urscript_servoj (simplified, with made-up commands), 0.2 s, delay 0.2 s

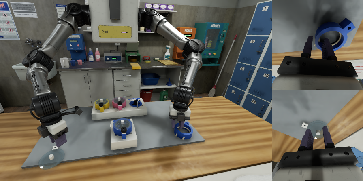R joints 41 30 -56 68 51 -78 72, 562 -271 93, -1 1 -100, 69 72 0, 30. L joints 55 38 -92 73 68 -60 23, 522 282 67, 0 0 -100, 31 95 0, 29. Torso joints 574. Base. Camera 1000 -37 504, -89 18 -42, 19 98 2
right: servoj([0.7207, 0.5302, -0.9832, 1.1782, 0.8958, -1.3690, 1.2643])
right: rq_move(175)
left: servoj([0.9638, 0.6702, -1.6129, 1.2823, 1.1924, -1.0526, 0.4098])
left: rq_move(177)
set_torso([0.574])
set_base([0.000, 0.000, 0.0000])

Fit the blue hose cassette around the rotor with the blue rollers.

right: servoj([0.7795, 0.4568, -0.9916, 0.8630, 0.9346, -1.2429, 1.0684])
left: servoj([0.9640, 0.6699, -1.6127, 1.2821, 1.1932, -1.0532, 0.4093])
